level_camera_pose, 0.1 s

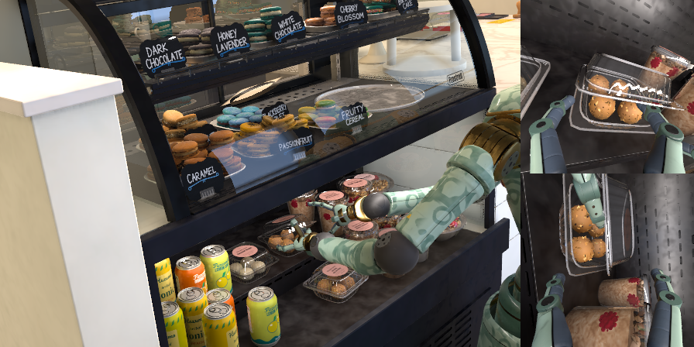R 81 687 1521, -86 33 39, -23 -93 28, 83, tips 0 -50 97, 0 50 96. L 8 702 1464, -44 25 87, 82 -29 50, 63, tips 0 36 97, 0 -38 97. Camera 1342, -3 33 94, 99 10 0
R520672630414533539477407528083t500500500i500500500 L502676616456525587582471550063t500500500i500500500

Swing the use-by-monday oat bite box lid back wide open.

R526667626414535538475408529083 L503671617453529583582478554060t500501500i500505500
